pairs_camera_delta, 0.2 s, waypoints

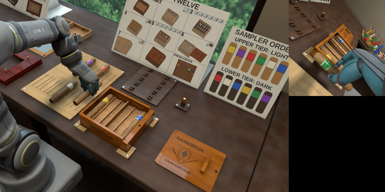R -179 -15 814, -14 67 73, 83 48 -28, 8, tips 13 24 104, 13 53 105, 6 37 53. Base. Camera 656, 8 -70 -71

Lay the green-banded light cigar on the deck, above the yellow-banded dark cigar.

position x=+60 y=+25 z=-28 rotation rx=+0.7 ry=-0.5 rz=+0.5 grip=-8 thumb thumb_x=+1 thumb_y=+10 thumb_z=-2 index index_x=+2 index_y=-9 index_z=-3 middle middle_x=+0 middle_y=+0 middle_z=+0
